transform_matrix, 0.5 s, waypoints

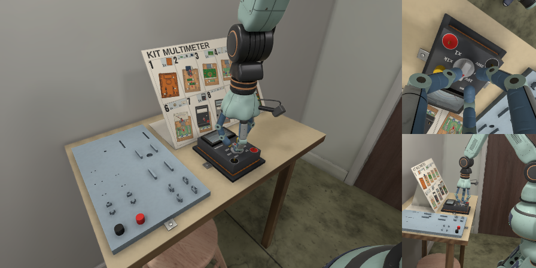R 399 -52 61, 2 3 -100, -13 99 2, 24, tips 0 -19 146, 16 10 146, -18 11 147. Camera 33 255 399, 73 -40 -55, -49 -87 -1
matrix: -0.991 -0.134 0.024 0.399 -0.134 0.991 0.025 -0.052 -0.027 0.022 -0.999 0.061; gripper: 0.024; thumb: 0.000 -0.019 0.146; index: 0.016 0.010 0.146; middle: -0.018 0.011 0.147

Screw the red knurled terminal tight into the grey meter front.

matrix: -0.843 -0.537 0.012 0.358 -0.537 0.843 0.010 0.133 -0.016 0.002 -1.000 0.060; gripper: 0.025; thumb: 0.000 -0.020 0.147; index: 0.017 0.010 0.147; middle: -0.018 0.010 0.147
